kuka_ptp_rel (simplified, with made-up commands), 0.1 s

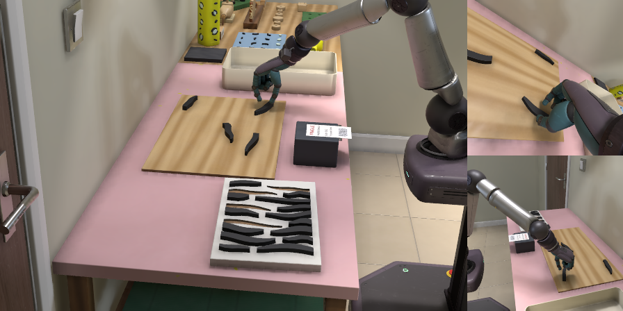R joints -17 26 -50 102 51 31 -44, 558 -176 48, 0 1 -100, 96 -29 0, 13, tips 15 27 125, 15 67 126, 6 44 74, -10 41 66, -22 39 59. Torso joints 468. Base. Camera 428 1778 774, 10 -90 -42, -99 -12 2

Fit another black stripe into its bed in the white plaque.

PTP_REL {A1 0.04, A2 0.05, A3 0.10, A4 0.03, A5 0.08, A6 -0.09, A7 -0.05}
GRIP(12.7)
